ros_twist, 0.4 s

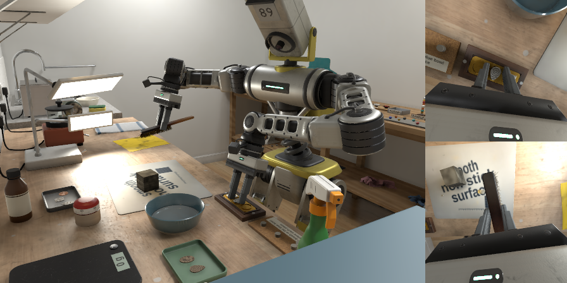R 374 -283 1039, 29 -1 -96, -3 -100 1, 24. L 369 113 914, 34 1 -94, 1 -100 -1, 30. Base. Camera 944 733 1324, -59 -75 -29, -79 62 0

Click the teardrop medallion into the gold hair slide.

right_twist: {linear: {x: 0.000, y: 0.000, z: 0.000}, angular: {x: 0.00, y: 0.00, z: 0.00}}
right_gripper: {position: 0.000}
left_twist: {linear: {x: -0.002, y: -0.001, z: 0.010}, angular: {x: 0.00, y: 0.00, z: 0.00}}
left_gripper: {position: 0.036}
cmd_vel: {linear: {x: 0.000, y: 0.000}, angular: {z: 0.000}}
